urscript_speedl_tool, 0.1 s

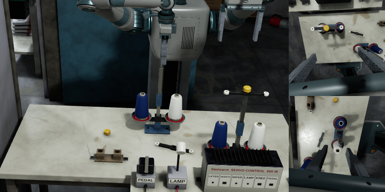R 112 789 1676, 0 100 0, 4 0 100, 56. L 385 631 1554, 0 100 0, -100 0 -9, 128. Base. Camera 1169, 2 50 86, 100 -4 0

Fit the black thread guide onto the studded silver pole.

speedl(in_tool([-0.049, -0.086, 0.122, -0.03, 0.02, 0.15]), a=5) # right
rq_move(143) # right
speedl(in_tool([0.000, 0.000, 0.000, 0.00, 0.00, 0.00]), a=5) # left
rq_move(0) # left
set_base([0.000, 0.000, 0.00])
